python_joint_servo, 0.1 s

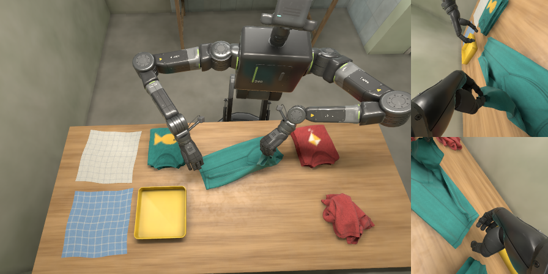R joints 85 80 -89 117 84 -46 1, 428 -302 103, 0 0 -100, 80 60 0, 35, tips 15 22 124, 21 72 125, 4 72 125, -12 72 122, -28 75 109. L joints 112 31 -116 134 42 -54 48, 382 24 133, 39 16 -91, -37 93 0, 0, tips 16 -40 123, 16 -55 124, 7 -45 63, -10 -43 56, -22 -42 51. Torso joints 268. Base. Camera 758 -221 1074, -42 -4 -91, -9 100 -1
right.servo_j([1.476, 1.399, -1.561, 2.049, 1.465, -0.809, 0.023])
right.gripper.move(0.035)
right.move_thumb(0.015, 0.022, 0.124)
right.move_index(0.021, 0.072, 0.125)
right.move_middle(0.004, 0.072, 0.125)
right.move_ring(-0.012, 0.072, 0.122)
right.move_little(-0.028, 0.075, 0.109)
left.servo_j([1.961, 0.537, -2.027, 2.345, 0.738, -0.940, 0.841])
left.gripper.move(0.000)
left.move_thumb(0.016, -0.040, 0.123)
left.move_index(0.016, -0.055, 0.124)
left.move_middle(0.007, -0.045, 0.063)
left.move_ring(-0.010, -0.043, 0.056)
left.move_little(-0.022, -0.042, 0.051)
torso.move(0.268)
base.move(0.000, 0.000, 0.000)

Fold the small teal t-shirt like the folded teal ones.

right.move_index(0.021, 0.073, 0.125)
right.move_ring(-0.013, 0.072, 0.122)
right.move_little(-0.028, 0.076, 0.109)
left.servo_j([1.923, 0.479, -2.023, 2.397, 0.640, -1.068, 0.916])
left.move_thumb(0.016, -0.046, 0.121)
left.move_index(0.017, -0.050, 0.121)
left.move_middle(0.007, -0.044, 0.063)
left.move_little(-0.021, -0.041, 0.051)
